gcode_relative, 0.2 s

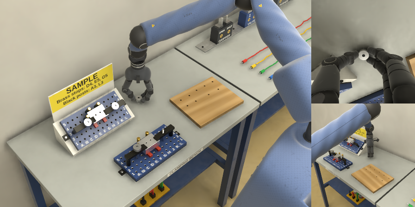R 854 -6 886, 0 1 -100, -58 -82 -1, 21, tips 0 -24 176, 15 20 178, -15 20 178. Base. Camera -259 766 2155, 57 -44 -70, -61 -79 1

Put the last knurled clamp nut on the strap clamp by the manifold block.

G91 G1 X0.0 Y0.0 Z0.0 A0.0 B0.0 C0.0 S6.7
